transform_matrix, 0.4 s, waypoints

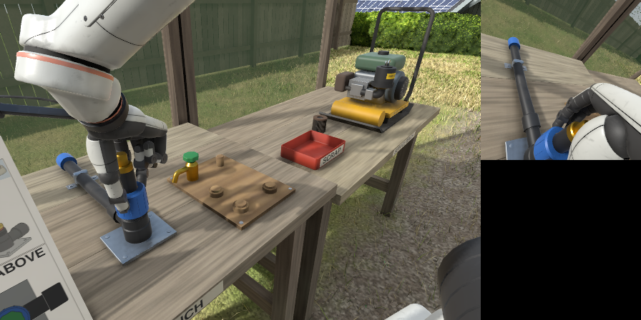R 538 256 117, 1 1 -100, 92 -39 0, 50, tips 23 32 177, 34 103 178, 9 103 178, -15 61 79, -31 60 72. Base. Camera 41 266 427, 79 -39 -48, -44 -90 0
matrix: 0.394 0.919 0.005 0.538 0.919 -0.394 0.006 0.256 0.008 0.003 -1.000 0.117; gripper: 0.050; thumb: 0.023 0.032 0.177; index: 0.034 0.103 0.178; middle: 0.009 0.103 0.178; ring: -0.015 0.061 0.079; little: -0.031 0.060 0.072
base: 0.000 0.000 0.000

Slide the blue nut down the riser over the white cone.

matrix: 0.941 0.339 0.000 0.538 0.339 -0.941 -0.009 0.257 -0.003 0.009 -1.000 0.117; gripper: 0.035; thumb: 0.024 0.054 0.172; index: 0.032 0.089 0.175; middle: 0.008 0.089 0.174; ring: -0.014 0.061 0.079; little: -0.031 0.060 0.073
